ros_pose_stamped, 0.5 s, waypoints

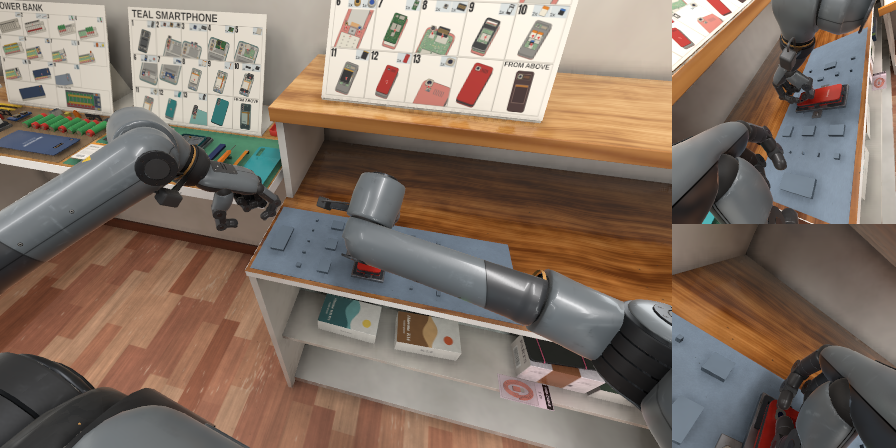R 568 131 22, 1 2 -100, 100 3 1, 0, tips 17 34 108, 25 56 110, 6 44 70, -13 41 63. L 431 340 108, 0 0 -100, -81 59 1, 25, tips 17 -18 108, 27 -75 109, 6 -44 75, -13 -40 67. Base. Camera 125 32 506, 65 27 -71, 39 -92 0
right_pose: {position: {x: 0.5682, y: 0.1311, z: 0.0216}, orientation: {x: -0.697, y: -0.717, z: -0.009, w: 0.004}}
right_gripper: {position: 0.0000}
right_thumb: {thumb_x: 0.0171, thumb_y: 0.0337, thumb_z: 0.1078}
right_index: {index_x: 0.0247, index_y: 0.0557, index_z: 0.1097}
right_middle: {middle_x: 0.0056, middle_y: 0.0438, middle_z: 0.0701}
right_ring: {ring_x: -0.0133, ring_y: 0.0412, ring_z: 0.0627}
left_pose: {position: {x: 0.4310, y: 0.3400, z: 0.1082}, orientation: {x: 0.454, y: -0.891, z: -0.003, w: 0.000}}
left_gripper: {position: 0.0246}
left_thumb: {thumb_x: 0.0170, thumb_y: -0.0181, thumb_z: 0.1077}
left_index: {index_x: 0.0265, index_y: -0.0746, index_z: 0.1093}
left_middle: {middle_x: 0.0056, middle_y: -0.0437, middle_z: 0.0748}
left_ring: {ring_x: -0.0131, ring_y: -0.0401, ring_z: 0.0667}
base: {forward: 0.0000, left: 0.0000, turn_left: 0.000}

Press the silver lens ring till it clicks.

right_pose: {position: {x: 0.5683, y: 0.1306, z: 0.0213}, orientation: {x: -0.697, y: -0.717, z: -0.008, w: 0.004}}
right_gripper: {position: 0.0061}
right_thumb: {thumb_x: 0.0171, thumb_y: 0.0301, thumb_z: 0.1077}
right_index: {index_x: 0.0258, index_y: 0.0624, index_z: 0.1097}
right_middle: {middle_x: 0.0056, middle_y: 0.0438, middle_z: 0.0738}
right_ring: {ring_x: -0.0133, ring_y: 0.0402, ring_z: 0.0652}
left_pose: {position: {x: 0.4311, y: 0.3399, z: 0.1083}, orientation: {x: 0.454, y: -0.891, z: -0.003, w: 0.000}}
left_thumb: {thumb_x: 0.0170, thumb_y: -0.0180, thumb_z: 0.1076}
left_index: {index_x: 0.0262, index_y: -0.0747, index_z: 0.1093}
left_middle: {middle_x: 0.0056, middle_y: -0.0438, middle_z: 0.0744}
left_ring: {ring_x: -0.0133, ring_y: -0.0400, ring_z: 0.0662}
